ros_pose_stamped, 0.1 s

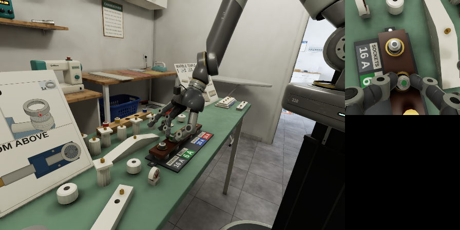R 456 -210 61, 45 18 -87, 45 -89 5, 15, tips 0 -19 175, 30 95 177, 0 20 178, -30 95 177. Base. Camera 637 325 340, -29 -89 -34, -96 28 7
pose: {position: {x: 0.4557, y: -0.2099, z: 0.0610}, orientation: {x: -0.941, y: -0.229, z: -0.248, w: 0.033}}
gripper: {position: 0.0151}
thumb: {thumb_x: 0.0000, thumb_y: -0.0188, thumb_z: 0.1753}
index: {index_x: 0.0303, index_y: 0.0946, index_z: 0.1767}
middle: {middle_x: 0.0000, middle_y: 0.0196, middle_z: 0.1778}
ring: {ring_x: -0.0303, ring_y: 0.0946, ring_z: 0.1766}
base: {forward: 0.0000, left: 0.0000, turn_left: 0.000}

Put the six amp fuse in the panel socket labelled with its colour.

pose: {position: {x: 0.4559, y: -0.2099, z: 0.0590}, orientation: {x: -0.941, y: -0.230, z: -0.247, w: 0.032}}
gripper: {position: 0.0004}
thumb: {thumb_x: 0.0000, thumb_y: -0.0099, thumb_z: 0.1721}
index: {index_x: 0.0303, index_y: 0.0945, index_z: 0.1768}
middle: {middle_x: 0.0000, middle_y: 0.0046, middle_z: 0.1720}
base: {forward: 0.0002, left: 0.0000, turn_left: 0.000}
